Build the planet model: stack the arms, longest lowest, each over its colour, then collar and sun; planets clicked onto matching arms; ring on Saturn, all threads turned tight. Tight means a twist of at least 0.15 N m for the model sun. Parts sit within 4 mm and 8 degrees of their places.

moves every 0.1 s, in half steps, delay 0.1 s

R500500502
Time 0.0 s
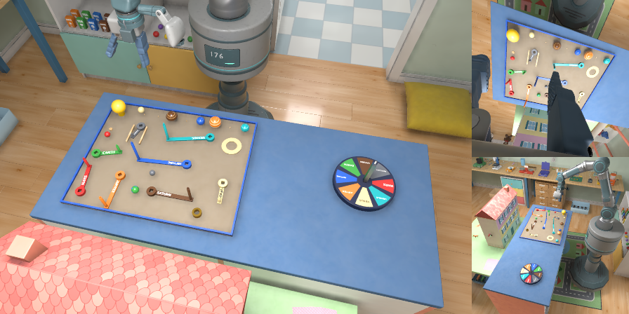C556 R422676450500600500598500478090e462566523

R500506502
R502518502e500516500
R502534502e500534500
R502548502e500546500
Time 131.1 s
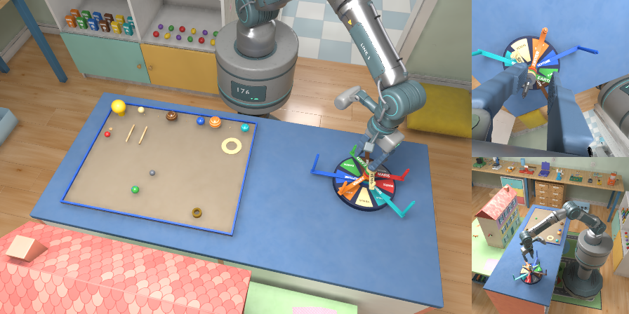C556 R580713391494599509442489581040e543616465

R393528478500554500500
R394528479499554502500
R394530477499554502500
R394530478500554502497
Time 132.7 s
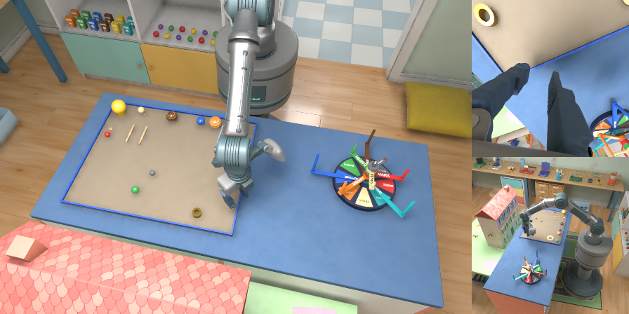C556 R493737371508600506580490559037e498627449

R400528478499550502500
R409528479499546502500
R427522484499538502500
R447516489500528502500
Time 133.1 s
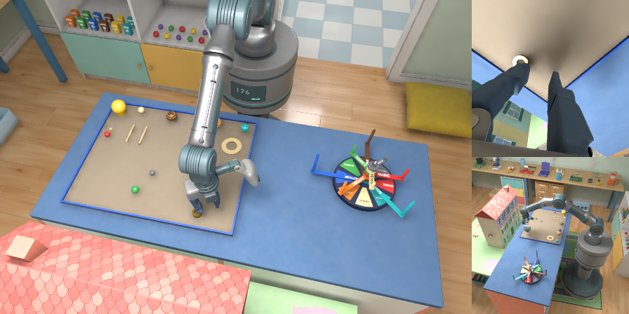C556 R472743366509600503596491527037e487635446

R469508492498516502500
hold
hold
hold
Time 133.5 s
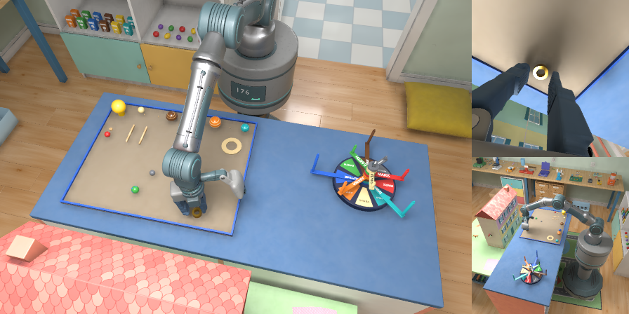C556 R464745364509600501599491513037e483639445

hold
R500500502500500500500
hold
R500512502
R500530502
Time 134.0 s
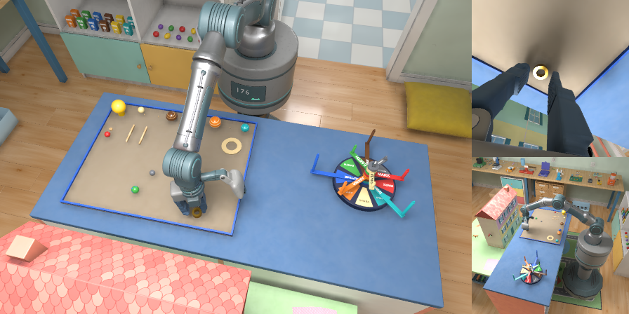C556 R464745364509600501599491513037e483639445

R500538502
R498534500
R498520500
R500510502
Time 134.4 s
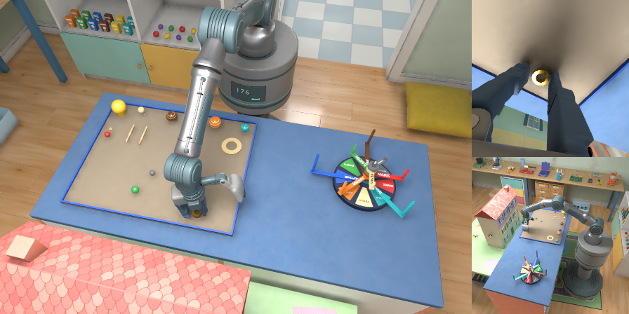C556 R464751364509600501599491513037e482643444

hold
hold
R500500502500500500486
hold
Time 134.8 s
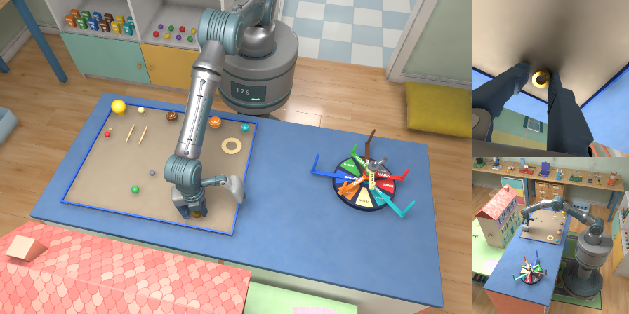C556 R464752364509600501599491513037e482643444

hold
hold
hold
R502502502500500500492
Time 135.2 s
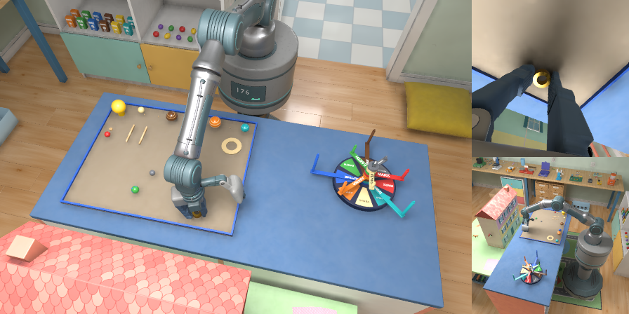C556 R464752364509600501599491513029e482643444

hold
hold
R516482504
R533464508
R563454513
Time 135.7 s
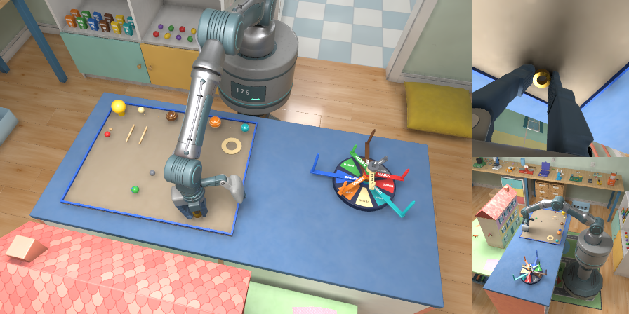C556 R465751364509600501599491513029e482643444

R584462519
R600468521
R604470522
R606472522
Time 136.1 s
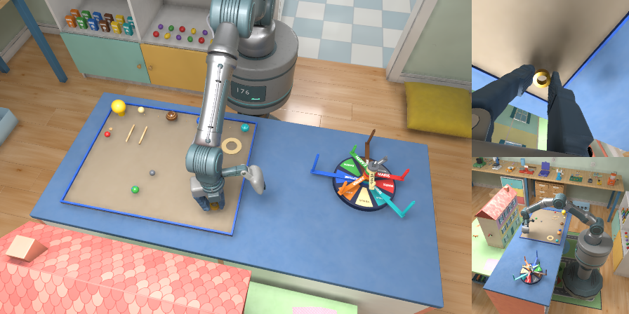C556 R481743367508600501599492513029e491632447

R606472524
R606474524
R606474524
R606474524
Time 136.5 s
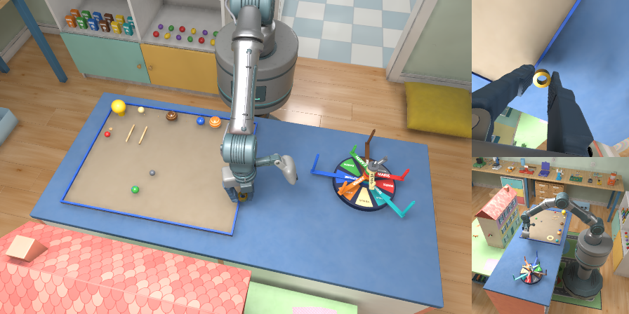C556 R505737372508600501599492513029e506621452

R606472522
R606472522
R606474522
R606474524
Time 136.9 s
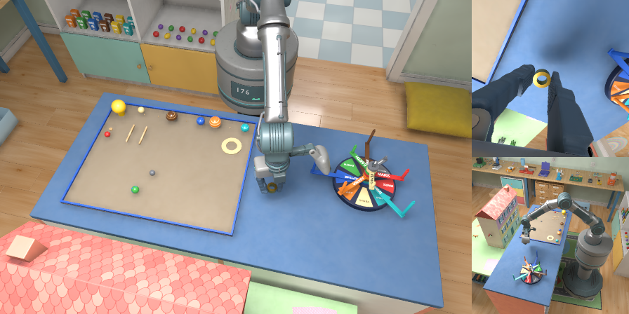C556 R525732376508600501599491513029e514617456

R606474524
R604472524500500500500
R604472524
R606472524
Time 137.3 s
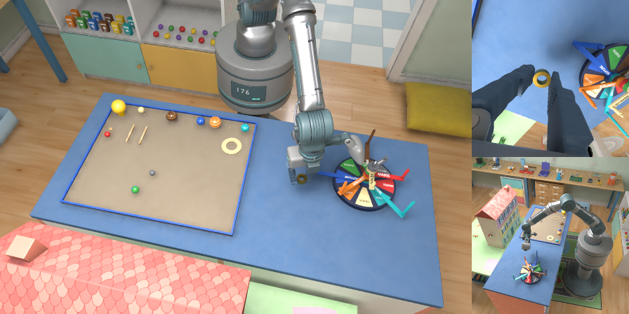C556 R546726380508600501599492513029e524614460

R606474522
R604474522
R604474524
R606472524
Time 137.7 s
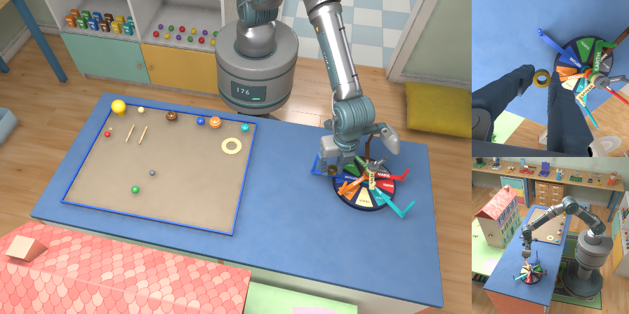C556 R568721385508600501599492513029e534613464

R604474524
R596478521
R586486520
R565496515
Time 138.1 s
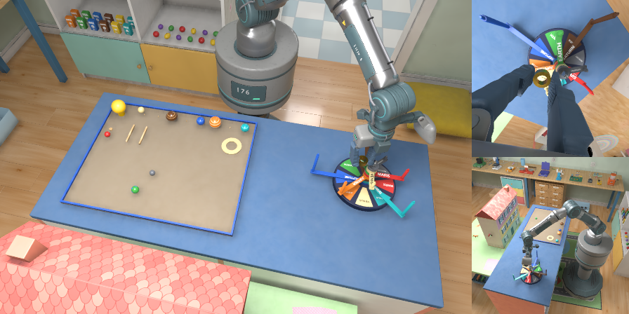C556 R590715389508600501599492513029e544615466

R541506511
R517508506
hold
hold
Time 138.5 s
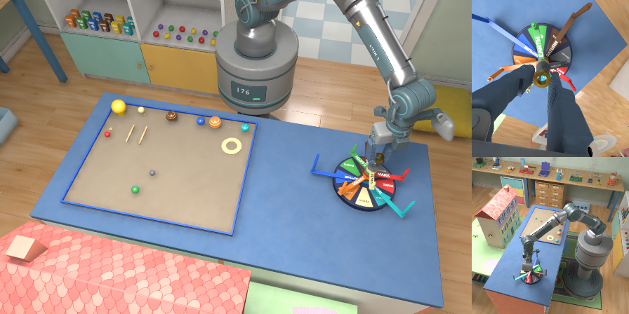C556 R600716391508600501599491513029e549617467

R498498502
hold
hold
R498510504500500498500
R498520504
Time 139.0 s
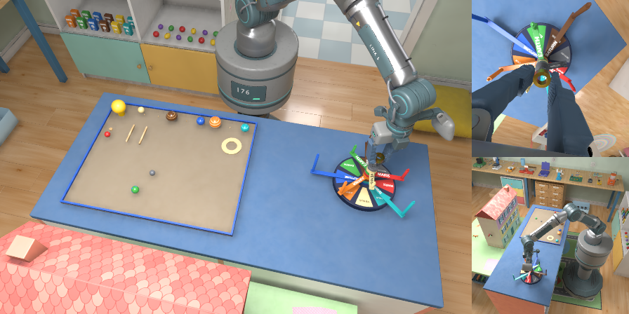C556 R600715391509600501599491513029e549617467

R498524504500500498500
R500522502
R500522502
R498522502
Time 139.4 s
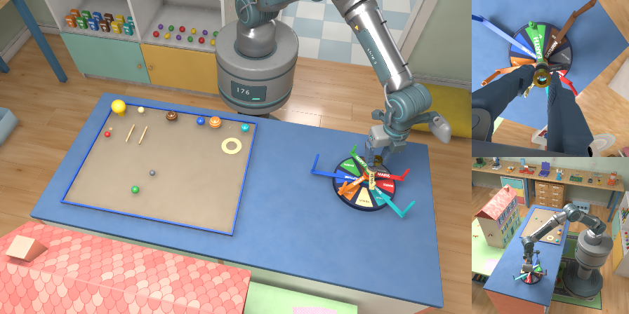C556 R600720391510599501599490513029e549618466

R498520502
R498518502
R500512504
hold
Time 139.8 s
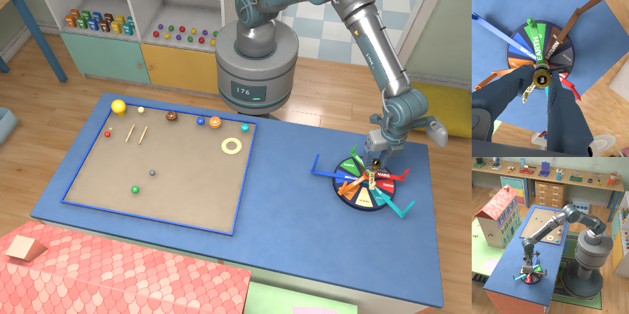C556 R600724391510599501599490513029e550620465

hold
R498500502
R498500502500500500510
R498500502500500500509
hold
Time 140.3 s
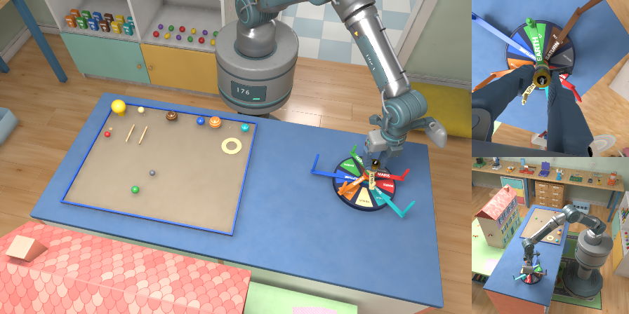C556 R600725391510599501599490513029e550620465

hold
R500500502
R502496502
R504494502
